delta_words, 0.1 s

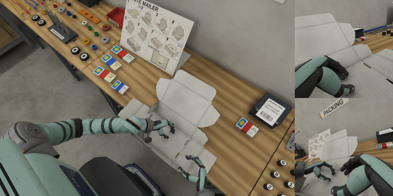R 87 738 93, -71 38 59, 63 -1 77, 39, tips 12 13 104, 18 65 106, 3 66 105. L 38 810 233, 44 82 -37, -72 8 -69, 22, tips 13 -22 105, 18 -57 105, 4 -56 104. Base. Camera 1678, -7 88 47, 100 8 0

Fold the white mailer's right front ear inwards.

R left 21 down 3 near 46 tipaway 1 tipleft 3 close 1t500500500m500500500 L left 2 down 12 near 1 tipaway 0 open 1t500500500i500500500m500499501 B500500500
